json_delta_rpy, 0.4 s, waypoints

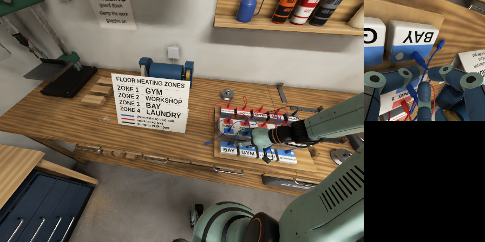R 354 -12 110, 19 60 -78, 22 74 63, 13, tips 0 -15 145, 12 7 145, -12 7 145. Base. Camera 41 219 675, 57 7 -82, 13 -99 0

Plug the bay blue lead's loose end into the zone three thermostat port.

{"arm": {"position": {"x": -6.8, "y": -16.4, "z": 47.8}, "rotation": {"roll": -3.5, "pitch": 1.0, "yaw": 3.5}, "grip": 0.14, "thumb": {"thumb_x": 0.0, "thumb_y": -2.7, "thumb_z": 1.2}, "index": {"index_x": 3.5, "index_y": 1.9, "index_z": 2.1}, "middle": {"middle_x": -4.1, "middle_y": 2.6, "middle_z": 2.0}}, "base": {"forward": -0.1, "left": 0.0, "turn_left": 0.0}}
